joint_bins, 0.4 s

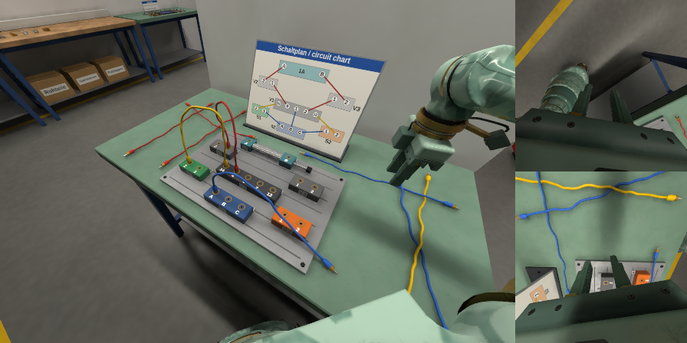R joints 117 90 -101 127 137 -120 -158, 335 -402 177, 0 1 -100, -84 55 1, 34. L joints 65 91 -49 128 137 -119 -21, 331 399 177, 0 -1 -100, 99 -16 0, 34. Torso joints 341. Base. Head -15 47. Camera 143 -20 496, 65 -18 -74, -26 -97 0

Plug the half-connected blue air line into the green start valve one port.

128 128 128 128 128 128 128 78 128 128 128 128 128 129 127 78 128 109 124 89 128 128
